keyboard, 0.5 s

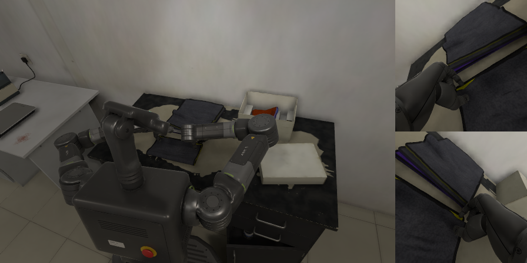R -88 843 767, -4 100 3, 34 -1 94, 12, tips 15 28 124, 15 66 125, 6 44 74, -10 40 65, -21 39 58. L -284 841 837, 6 100 0, -33 2 -94, 12, tips 15 -28 125, 15 -67 125, 6 -44 74, -10 -41 64, -22 -39 59. Base. Camera 870, -7 70 71, 99 10 0

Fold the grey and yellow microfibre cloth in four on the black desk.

R> d1 r2 w2 index 0 -1 1 ring 0 0 1 little 0 0 1 L> d1 r2 w2 x1 index 0 1 0 ring 0 1 2 little 1 0 1
